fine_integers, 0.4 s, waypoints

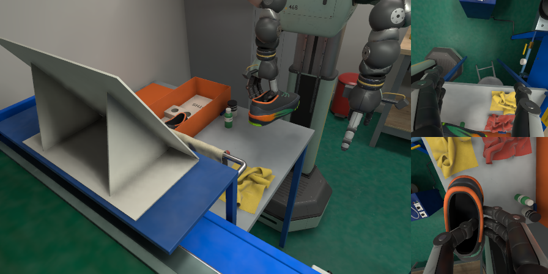R 491 12 218, 0 1 -100, -19 -98 -1, 4, tips 0 -9 141, 23 12 145, 0 12 145, -23 13 145. L 521 314 214, 0 -1 -100, 100 1 0, 126, tips 0 76 145, 23 -74 147, 0 -74 147, -23 -74 147. Base. Camera 1274 372 711, -62 -49 -61, -59 80 -5
49108,1192,21791,-31201,2950,-19,398,0,-950,14146,2303,1151,14493,0,1219,14513,-2303,1251,14510,52119,31406,21439,22087,22241,-146,12610,0,7573,14486,2303,-7405,14655,0,-7405,14655,-2303,-7405,14655,0,0,0

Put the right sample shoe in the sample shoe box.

51103,-4867,22480,-29621,10283,-12,0,0,1281,12859,2303,-178,13931,0,-364,13816,-2303,-319,13816,52097,31391,21467,22089,22242,-142,12610,0,7574,14486,2303,-7405,14655,0,-7405,14655,-2303,-7405,14655,-8,-6,5
